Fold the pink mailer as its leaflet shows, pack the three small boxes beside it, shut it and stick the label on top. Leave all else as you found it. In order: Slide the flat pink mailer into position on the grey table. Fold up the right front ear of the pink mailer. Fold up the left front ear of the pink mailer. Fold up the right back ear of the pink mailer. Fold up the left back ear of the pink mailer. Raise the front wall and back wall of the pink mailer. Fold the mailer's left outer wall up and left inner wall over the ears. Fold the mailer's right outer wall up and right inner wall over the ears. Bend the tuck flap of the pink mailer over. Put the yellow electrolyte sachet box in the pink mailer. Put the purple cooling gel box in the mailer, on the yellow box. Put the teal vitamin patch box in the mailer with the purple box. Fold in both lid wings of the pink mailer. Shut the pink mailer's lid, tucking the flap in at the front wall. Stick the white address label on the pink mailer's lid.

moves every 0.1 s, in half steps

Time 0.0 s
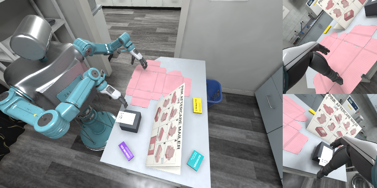C554 R452665358500600500586500450096t515488623i521606624m504606625e402616303 L482675448500600500414500550096t515512623i521394624m504394625e415667497

hold
R500494500e498478501 L500494500
R500480502e493444504 L500480500e500480502
R500468502e488424507 L498468501e497466503
R498468500e488430507 L498470501e497466503
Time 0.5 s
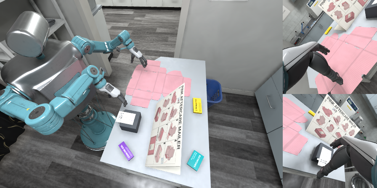C554 R452660359500600500586500450096t515488623i521606624m504606625e401606304 L482670448500600500414500550096t515512623i521394624m504394625e415663498

R500484498e492452506 L500484500e499478504
Re497474505
L502502499
hold
hold
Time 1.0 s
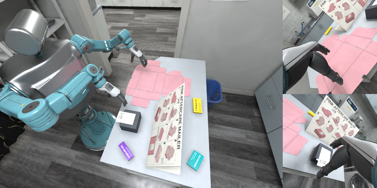C554 R452659358500600500586500450096t515488623i521606624m504606625e399599305 L482669448500600500413500550096t515512623i521394624m504394625e415660498

hold
hold
R497504505503498503500
R491510512509496506500
R487514521516494510500
R482518531521490513500
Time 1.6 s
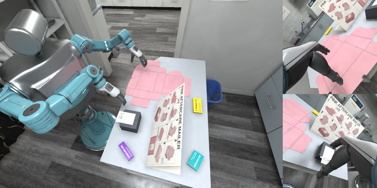C554 R450661361496600506587507452096t515488623i521606624m504606625e399601304 L482669448500600500414500550096t515512623i521394624m504394625e415660498

R475520541529488517500
R470520548536486521500
R466516555542484523500
R462508563550484523500
R461496569556484522500e486554474
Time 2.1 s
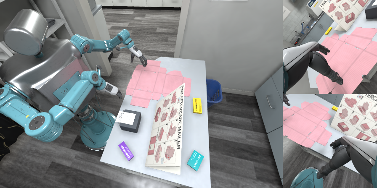C554 R439664378472586542588541476096t515488623i521606624m504606625e398612299 L482669448500600500414500550096t515512623i521394624m504394625e415660498

R460480571565486520500e482556473
R463464567571488520500e476566472
R471446559578492517500e472576473 L500500500
R485428544583498512500e465578473
R498414524586506511500e457582473
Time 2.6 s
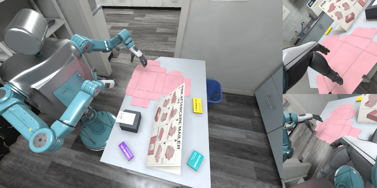C554 R432649395458535584581555518096t515488623i521606624m504606625e392630292 L482669448500600500413500550096t515512623i521394624m504394625e415660498

R515404497591516508500e450584477
R535400467593528508500e441586479
R556402440593538515500e441580488
R575412422594546529500e451570498
R592432409592548543500e465556508
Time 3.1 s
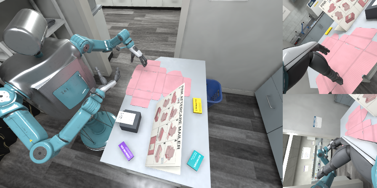C554 R447620382490452587583545534096t515488623i521606624m504606625e378651288 L482669448500600500414500550096t515512623i521394624m504394625e415660498

R606460404589546557500e480544516
R613496400585544566500e488536522
R612534398583542574500e494534525
R606576396581542580500e494532525
R591620397576544586500e494530525
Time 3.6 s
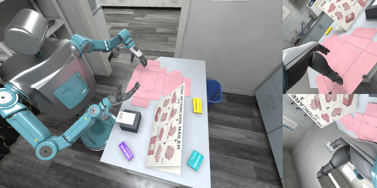C554 R478627352561424524562564545096t515488623i521606624m504606625e374661293 L482669448500600500413500550096t515512623i521394624m504394625e415660498

R565652394572546592500e487528518
R524676384567548595500e475522502
R472672355560552591500e451514474
R417640325548556582500e423500444
R378596318533554568500e406484430
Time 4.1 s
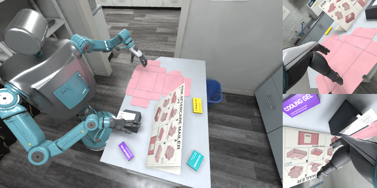C554 R473671311591496459531572562096t515488623i521606624m504606625e363665289 L482669448500600500414500550096t515512623i521394624m504394625e415660498

R361550328518550552500e400470428
R355516343505548540500e401462435
R355490360496544534500e405454444
R353472378493542529500e405446452
R351464396500542527500e409444461
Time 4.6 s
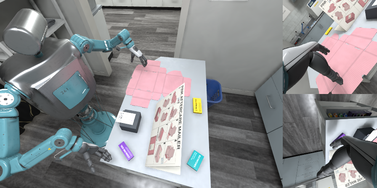C554 R433673272563524427529581551096t515488623i521606624m504606625e336654272 L482669448500600500414500550096t515512623i521394624m504394625e415660498

R373470430517538523500e427460478
R419484470534530512500e455488497
R457496498544524505500e479510509
R475500510549520500500e488522514
R478496513548516497500e488524514
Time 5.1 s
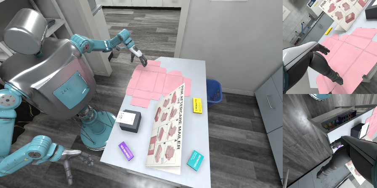C554 R414672267543556429536561570096t515488623i521606624m504606625e324651271 L482669448500600500414500550096t515512623i521394624m504394625e415660498

R478494513547514495500e486520513
R478492513544512496500e485518513
R476488513540512495500e486516513
R477486511536510494500e485516513
R479486509534508496500e487514511
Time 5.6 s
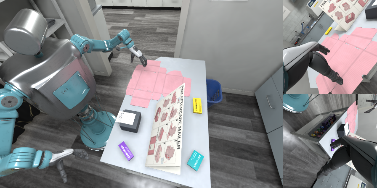C554 R408669271540578451546529584096t515488623i521606624m504606625e319656275 L482669448500600500414500550096t515512623i521394624m504394625e415660498

R481486510530506497500e489512512
R482484508526506496500e487510509
R482486506522506495500e487508509
R485488504519504497500e490508508
R487488503515502497500
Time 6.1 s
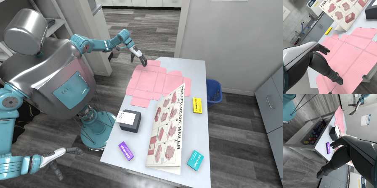C554 R403666274541585467550509586096t515488623i521606624m504606625e316659277 L482669448500600500414500550096t515512623i521394624m504394625e415660498

R489490502513502497500
R491494502509502498500
R495496503504502499500
hold
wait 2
B500501500
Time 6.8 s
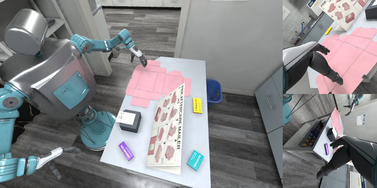C554 R402665275542586472552503585096t515488623i521606624m504606625e315660278 L482669448500600500414500550096t515512623i521394624m504394625e415660498

B499508500
B498520499
B497533499
B497543499
B496551499
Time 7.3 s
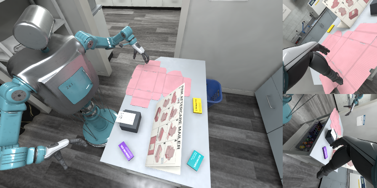C554 R407665286542586472552503585096t515488623i521606624m504606625e320660290 L488669460500600500414500550096t515512623i521394624m504394625e421660510

B495557498
B495561498
B495562498
B495560499
B495555499
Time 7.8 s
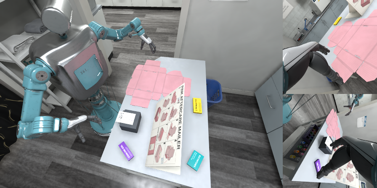C554 R421664317541586471552503585096t515488623i521606624m504606625e334660321 L503669490500600500414500551096t515512623i521394624m504394625e436660540

R499500498 B496548499
B497539499
B498529499
B499518499
B500508500
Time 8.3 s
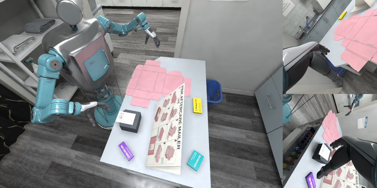C554 R430664335541586471553504585096t515488623i521606624m504606625e343660339 L512669507500600500414500551096t515512623i521394624m504394625e445660558

B501507500
B503516500
B505529499
B507540499
B508549500
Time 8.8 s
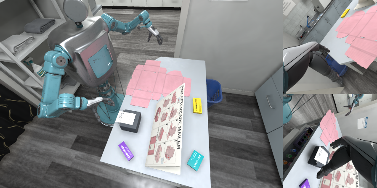C554 R437664344541586471553503585096t515488623i521606624m504606625e351660349 L520669516500600500414500551096t515512623i521394624m504394625e453660567

B509555500
B510560499
B511562499
B511562500
B511559500
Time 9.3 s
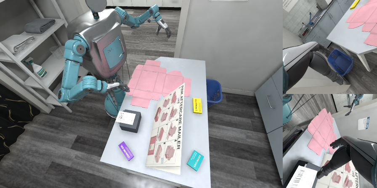C554 R459664369541586471553503585096t515488623i521606624m504606625e372660374 L542669542500600500414500552096t515512623i521394624m504394625e476660593

B510555499
B509549499
B507540500
B505531500
B503520500
